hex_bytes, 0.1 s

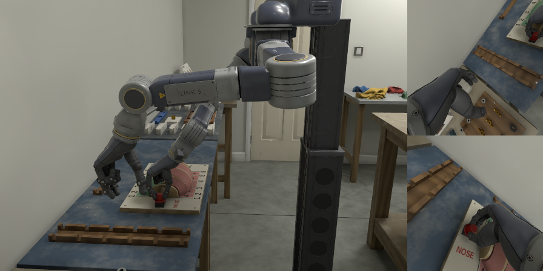R -146 515 1104, 1 100 0, -99 1 14, 14, tips 16 32 124, 24 61 125, 6 59 125, -10 43 56, -22 41 51. L -176 352 779, 24 97 -11, 87 -26 -41, 66, tips 15 -6 124, 24 -87 126, 6 -88 125, -10 -40 66, -21 -39 60. Base. Camera 553, 0 27 96, 100 1 0

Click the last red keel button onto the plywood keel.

8007FF811800800800FEC8008008008008008008008008008008008008008008008008008008008008004ED800800800800800800800800800800800800800800800800800800
